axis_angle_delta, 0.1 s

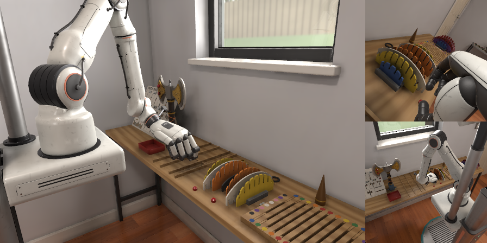R 475 23 97, 21 -18 -96, 28 -93 23, 13, tips 25 42 155, 25 92 157, 9 62 105, -14 57 94, -30 56 85. Base. Camera -50 -785 555, 51 81 -29, 84 -55 -4

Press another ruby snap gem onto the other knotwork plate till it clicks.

position: -0.8 -3.0 -2.5; rotation: 0.73 0.14 -0.67 8.6; gripper: 1.3; thumb: 0.0 0.0 -0.1; index: 0.0 -0.1 0.0; middle: 0.0 0.0 -0.1; ring: 0.0 0.1 -0.1; little: 0.0 0.0 0.0
base: 0.0 0.0 0.0
